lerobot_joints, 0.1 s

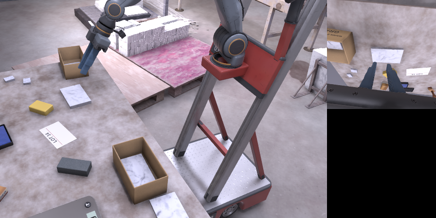R joints 11 16 112 14 21 -21, 700 -104 116, 52 -2 -85, 4 100 1, 32. Torso joints 590. Camera 910 970 729, -39 -70 -60, -89 44 6
{"j1.pos": 11.2, "j2.pos": 16.4, "j3.pos": 112.1, "j4.pos": 14.1, "j5.pos": 20.9, "j6.pos": -20.7, "grip.pos": 25, "t1.pos": 590.2}

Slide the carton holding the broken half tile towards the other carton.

{"j1.pos": 16.9, "j2.pos": 18.3, "j3.pos": 109.3, "j4.pos": 20.0, "j5.pos": 22.8, "j6.pos": -30.7, "grip.pos": 25, "t1.pos": 590.2}
